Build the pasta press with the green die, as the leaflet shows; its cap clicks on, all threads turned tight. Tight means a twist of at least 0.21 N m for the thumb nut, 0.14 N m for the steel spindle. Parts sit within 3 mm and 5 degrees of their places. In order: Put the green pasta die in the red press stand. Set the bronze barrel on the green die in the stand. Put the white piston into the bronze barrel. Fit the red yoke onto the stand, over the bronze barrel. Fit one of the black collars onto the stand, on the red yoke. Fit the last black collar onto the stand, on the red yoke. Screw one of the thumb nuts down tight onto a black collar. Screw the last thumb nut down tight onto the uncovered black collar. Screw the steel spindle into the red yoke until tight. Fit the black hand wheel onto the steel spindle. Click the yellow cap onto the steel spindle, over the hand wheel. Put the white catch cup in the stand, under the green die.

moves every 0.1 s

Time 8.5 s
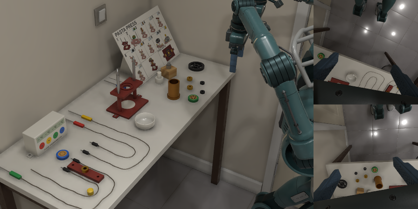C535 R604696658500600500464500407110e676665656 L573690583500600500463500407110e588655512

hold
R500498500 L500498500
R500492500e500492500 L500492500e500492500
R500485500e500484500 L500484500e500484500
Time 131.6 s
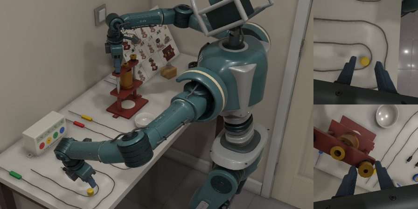C535 R459736651499600498517498401038e530685676 L441780525523594525575500434040e487698476

hold
hold
hold
hold
R500500500500512500500
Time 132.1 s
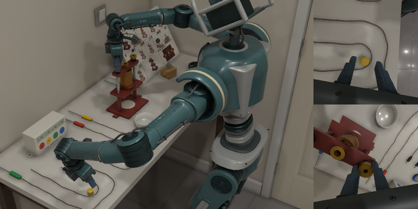C535 R459736651499600498517498401027e530685676 L441780525523594525575500434040e487698476

R500500500500534500500
R500500500500550500500
R500500500500555500500
R500500500500556500500e499493498
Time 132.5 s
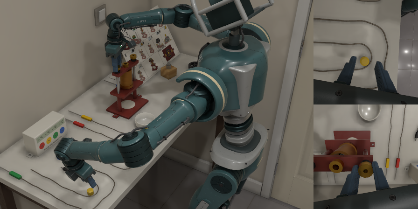C535 R459736651499600499457498410027e530684676 L441780525523594525575500434040e487698476

R500500500500557500500
R500500500500556500500
R500500500500557500500
R500500500500557500500
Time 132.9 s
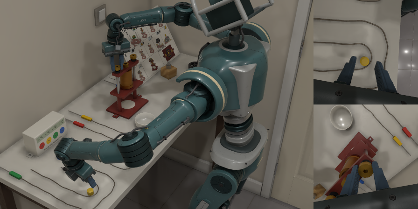C535 R459736651499600499405499470027e530682675 L441780525523594525575500434040e487698476

R499500500500556500500
R499500500499556500500
R499500500499556500500
R499500500500557500500
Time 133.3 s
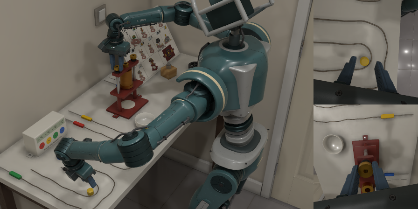C535 R459736651500600498408500539027e530681675 L441780525523594525575500434040e487698476

R499500500500556500500
R499500500500556500500
R499500500500556500500e501493498
R499500500500557500500
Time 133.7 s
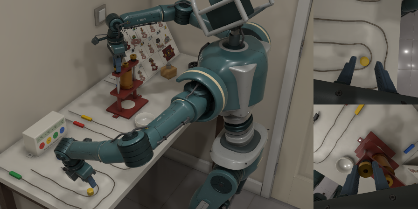C535 R459736651500600498475501597027e530679675 L441780525523594525575500434040e487698476

R499500500500557500500
R499500500500556500500
R499500500500556500500
R499500500500556500500
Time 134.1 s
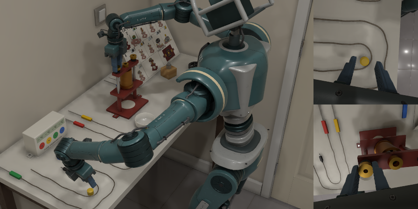C535 R459736651500600498544502590027e531677674 L441780525523594525575500434040e487698476

R499500500500557500500
R499500500500556500500
R499500501500556500500
R499500501500557500500
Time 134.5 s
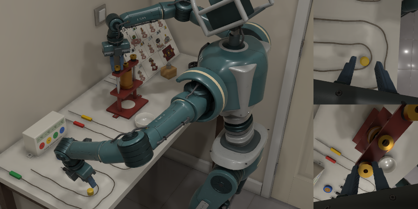C535 R459736651500600498598501520027e531675673 L441780525523594525575500434040e487698476

R500501501500557500500e500491496
R500501501500544500500
R500500501500523500500
hold
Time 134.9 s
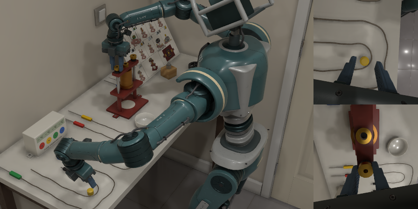C535 R459736651499600498592500460027e531673672 L441780525523594525575500434040e487698476

hold
hold
R500500501500500500511
hold
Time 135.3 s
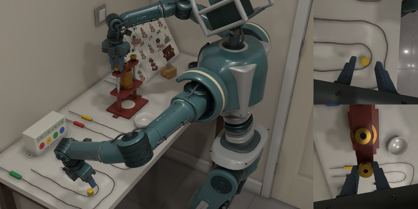C535 R459736651499600498591500460028e531673672 L441780525523594525575500434040e487698476

hold
hold
R500500499500488500500
R500500499500467500500
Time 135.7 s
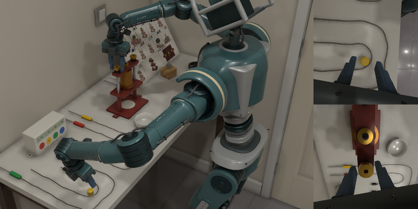C535 R459736651499600498594500465038e531673672 L441780525523594525575500434040e487698476

R500501500500452500500
R500501500500447500500
R499500500500446500500
R500499500500446500500
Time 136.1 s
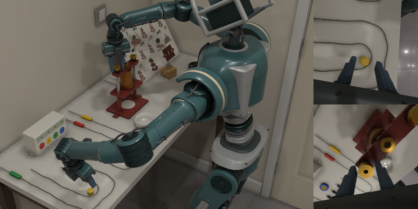C535 R459736651500600498593501536038e531676673 L441780525523594525575500434040e487698476

R500500500500445500500
R500500500500446500500
R500500500500446501500
R500500499500446501500
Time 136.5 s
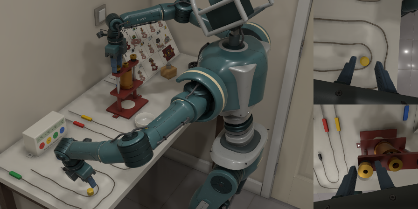C535 R459736651499600498531502595038e531678674 L441780525523594525575500434040e487698476

R500500499500446500500
R500500500500446500500
R500500500500446500500
R500500500500446500500
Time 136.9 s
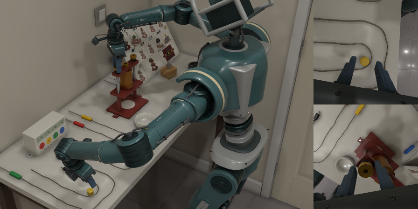C535 R459736651499600498455501589038e530680675 L441780525523594525575500434040e487698476

R499500500500445500500
R500500500500445500500
R500500500500446500500
R500500500500446500500
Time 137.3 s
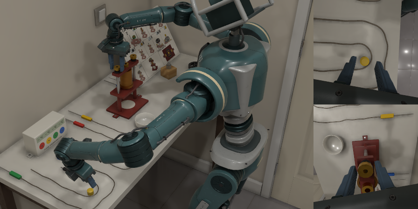C535 R459736651500600498408500540038e530682675 L441780525523594525575500434040e487698476

R500500500500446500500
R500500500500446500500e501498500
R500500500500446500500
R500500500500446500500
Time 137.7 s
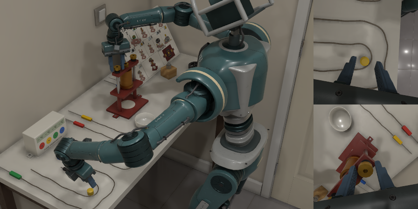C535 R459736651500600498411499455038e530682675 L441780525523594525575500434040e487698476

R500501500500446500500
R500500500500446500500
R500500500500458500500
R500500500500478500500
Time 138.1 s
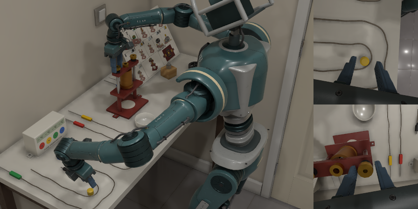C535 R459736651500600498458498409038e530683675 L441780525523594525575500434040e487698476

hold
hold
hold
R500500500500500500479
hold
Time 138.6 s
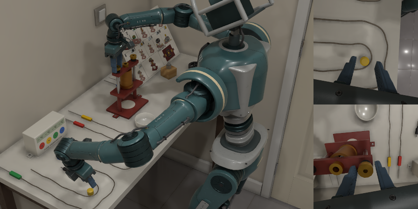C535 R459736651500600498459498409035e530684675 L441780525523594525575500434040e487698476

hold
hold
hold
hold
R500500500500512500500
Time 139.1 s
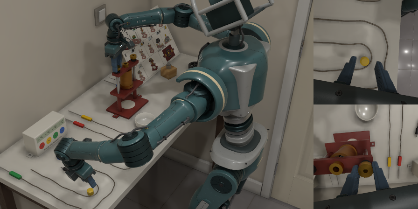C535 R459736651500600498459498409027e530684675 L441780525523594525575500434040e487698476

R500500500500533500500
R500500500500549500500
R500500500500555500500
R500500500500555500500
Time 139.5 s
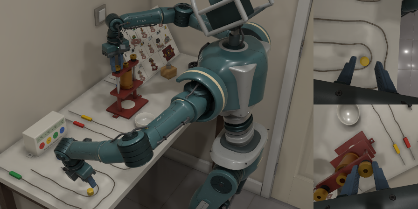C535 R459736651500600498420499439027e530683675 L441780525523594525575500434040e487698476

R500500500500555500500
R500500499500555500500
R499500499500555500500
R499500499500555500500
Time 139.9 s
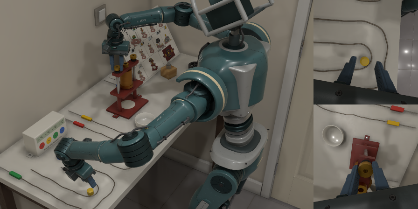C535 R459736651500600498401500515027e530682675 L441780525523594525575500434040e487698476

R499500500500555500500
R499500500500555500500e502493499
R499500500500555500500
R499500500500556500500
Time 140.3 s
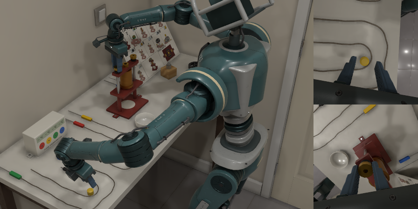C535 R459736651499600498450501586027e530680675 L441780525523594525575500434040e487698476

R499500500500555500500
R499500500500555500500
R499500500500556500500
R499500500500555500500
